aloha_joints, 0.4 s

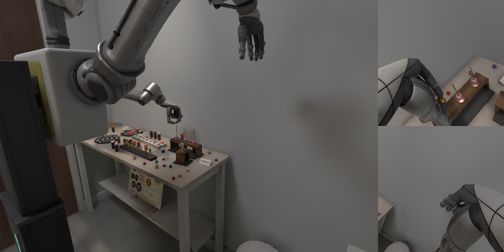R joints 26 125 -5 120 111 -59 34, 500 -455 1338, 0 0 -100, 100 0 0, 104, tips 9 -10 133, 25 112 135, 7 113 135, -11 113 131. L joints 65 47 -76 118 41 -61 76, 615 26 989, -7 -17 -98, -93 36 0, 3, tips 17 -37 122, 19 -65 123, 7 -47 73, -11 -44 65. Torso joints 783. Base. Camera -230 -766 1298, 75 60 -27, 62 -78 -2
[1.137, 0.823, -1.322, 2.059, 0.716, -1.064, 1.333, 0.03, 0.017, -0.037, 0.122, 0.019, -0.065, 0.123, 0.007, -0.047, 0.073, -0.011, -0.044, 0.065, 0.448, 2.189, -0.095, 2.094, 1.936, -1.032, 0.588, 1.00, 0.009, -0.010, 0.133, 0.025, 0.112, 0.135, 0.007, 0.113, 0.135, -0.011, 0.113, 0.131, 0.783, 0.000, 0.000, 0.000]

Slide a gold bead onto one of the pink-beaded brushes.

[1.136, 0.830, -1.334, 1.946, 0.743, -0.974, 1.265, 0.00, 0.017, -0.039, 0.121, 0.019, -0.063, 0.122, 0.007, -0.047, 0.073, -0.011, -0.044, 0.065, 0.454, 2.190, -0.103, 2.097, 1.936, -1.030, 0.588, 1.00, 0.009, -0.010, 0.133, 0.025, 0.112, 0.135, 0.007, 0.113, 0.135, -0.011, 0.113, 0.131, 0.783, 0.000, 0.000, 0.000]
